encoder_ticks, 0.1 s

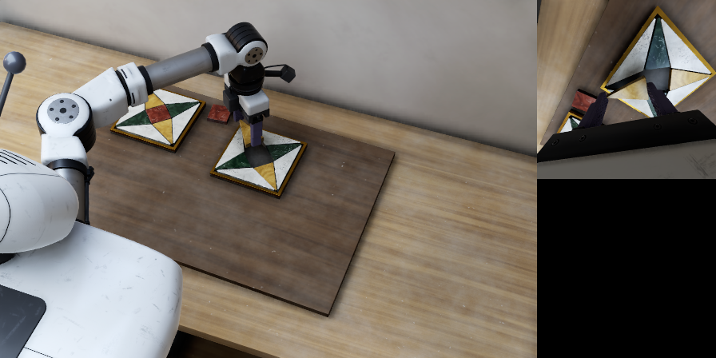R joints -34 99 92 77 80 91 1, 842 -44 59, 0 0 -100, -68 -73 0, 69. Torso joints 597. Base. Camera -225 -464 1279, 60 21 -77, 34 -94 1
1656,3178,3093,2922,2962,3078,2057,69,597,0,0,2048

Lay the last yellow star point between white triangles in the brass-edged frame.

1661,3172,3095,2917,2967,3075,2114,61,597,0,0,2048
